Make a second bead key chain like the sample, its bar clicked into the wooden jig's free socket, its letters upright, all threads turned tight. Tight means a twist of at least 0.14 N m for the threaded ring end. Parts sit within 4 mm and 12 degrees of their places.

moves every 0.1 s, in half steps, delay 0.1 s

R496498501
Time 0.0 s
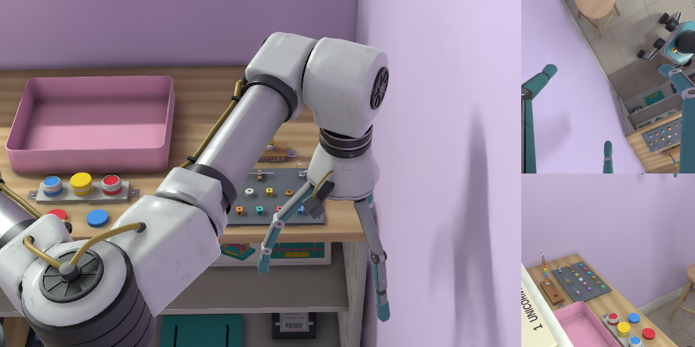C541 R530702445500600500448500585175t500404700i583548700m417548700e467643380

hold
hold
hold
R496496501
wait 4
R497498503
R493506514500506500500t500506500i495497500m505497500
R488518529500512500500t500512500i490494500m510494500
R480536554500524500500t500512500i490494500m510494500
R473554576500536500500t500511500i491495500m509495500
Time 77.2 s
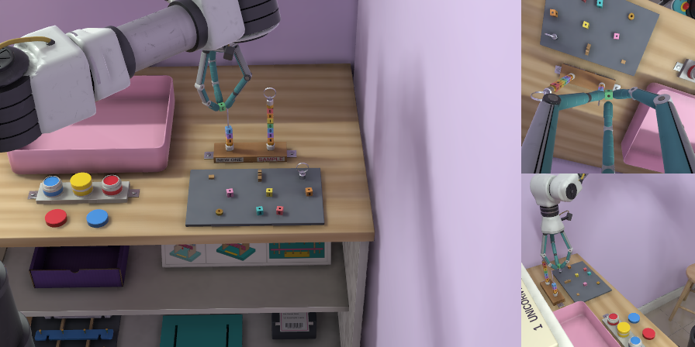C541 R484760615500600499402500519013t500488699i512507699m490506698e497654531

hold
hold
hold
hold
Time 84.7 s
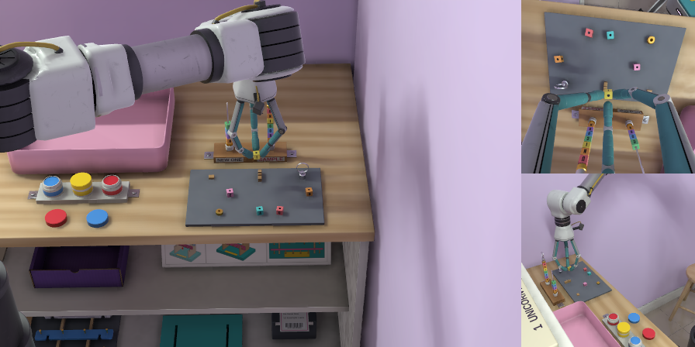C541 R500778599500600500408500539013t500487699i512507699m490505699e506663516

R434394597500462500500
R432414597500468500500
R439444585
R450472568
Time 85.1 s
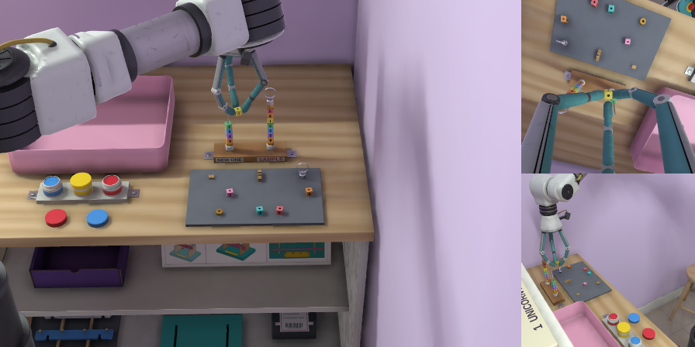C541 R490762614500600500402500520013t500487699i512507699m490505699e499655527

R469490541
R483498520
hold
hold
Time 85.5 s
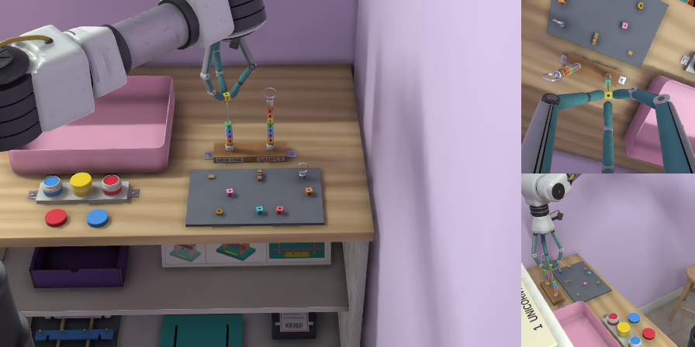C541 R485760621500600500402500517013t500487699i512507699m490505699e493656534

hold
R496502500
R498506500500498500500e493500507
R498512500e491504511
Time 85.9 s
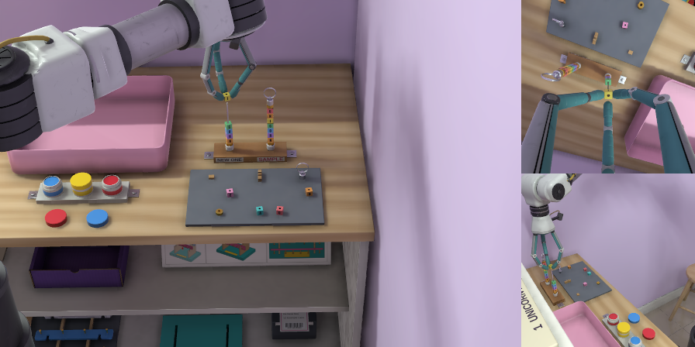C541 R485760621500600500402500517013t500487699i512507699m490505699e493656534

R498514500e493510507
R496522500e493520505
R496532498e491528509
R498550500i498498499e485536510
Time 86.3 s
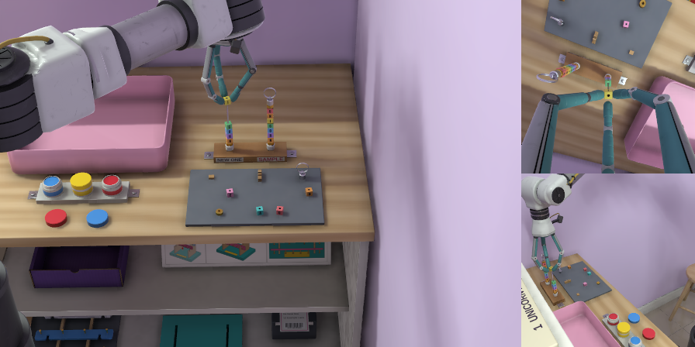C541 R485763621499600500401500516013t500487699i512507699m490505699e492657535

R498566500
R496566500
R496552500
R496532500
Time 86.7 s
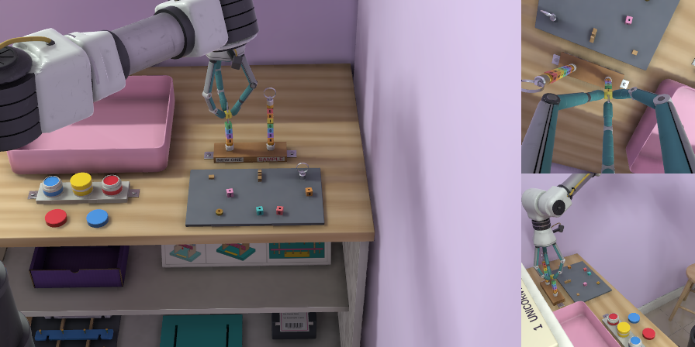C541 R485773621499600499401499516013t500487699i512507699m490505699e490663536

hold
hold
hold
hold
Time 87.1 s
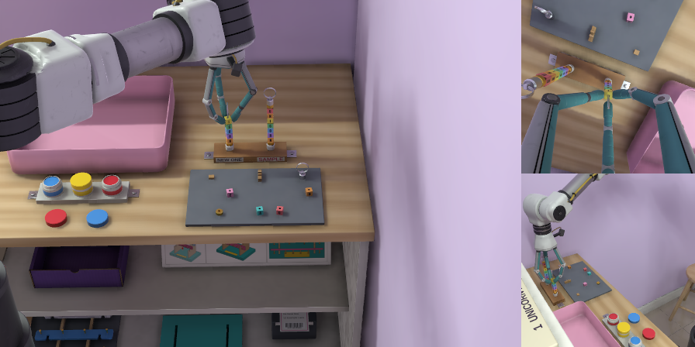C541 R485776621500600500401500516013t500487699i512507699m490505699e489666537

Rt500501500i500499500
Rt500499500i500500501
Ri501501500m499501500
Rt500498500i501501500m498501500
Rt500498500i502501499m497502500
R498498498t500496500i503502500m495503500
Rt500491500i508504500m491505500
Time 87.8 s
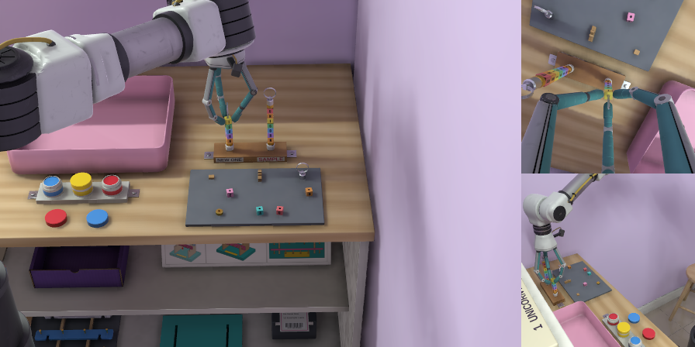C541 R485776621499600500401500516017t500485699i513508699m489506699e489666537

Rt500488501i511506501m488507501
hold
Rt500495500
hold
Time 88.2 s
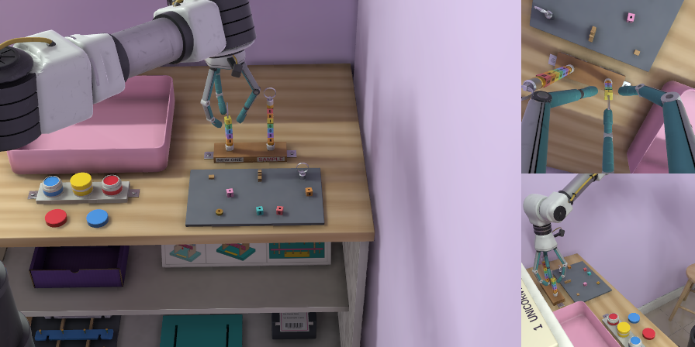C541 R485776621499600500401500516041t500473700i523514700m477513699e489666537

hold
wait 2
R494488497
R493468495
R487468472500502498500
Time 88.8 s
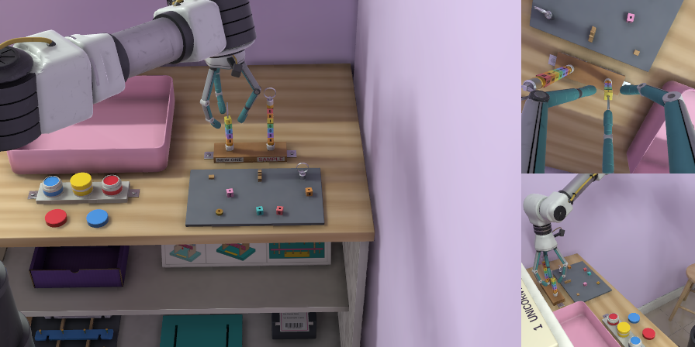C541 R485776621499600500401500516045t500471699i525515700m476514700e489666537

R481490437e547472457
R481528403500506498500
R492562380500514500500
R520572382500526502500
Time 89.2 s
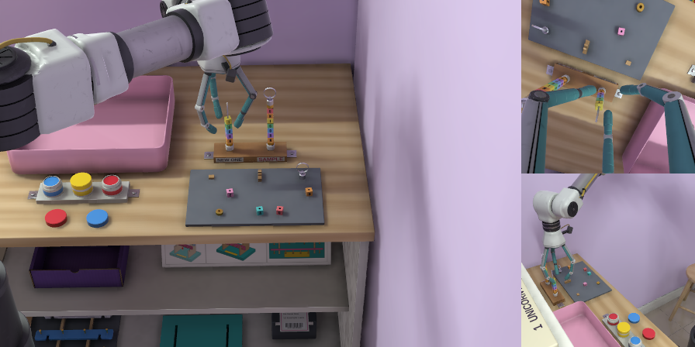C541 R483775612501600500402501518045t500471699i525515700m476514700e495662531

R560560400500542502500e551522428
R594540423500556502500e544516433
R616524441500564500500e535510442
R617518450500572500500e528512451
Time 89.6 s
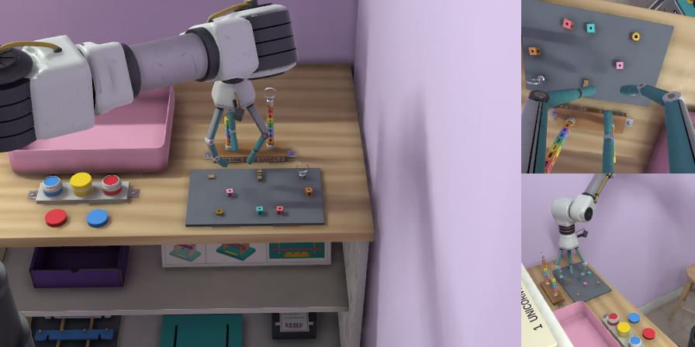C541 R493785597500600500408500540045t500471699i525515700m476514700e504664519

R608512459500578500500
R597510463500586500500
R589510466498590500500
R586508468498592498500
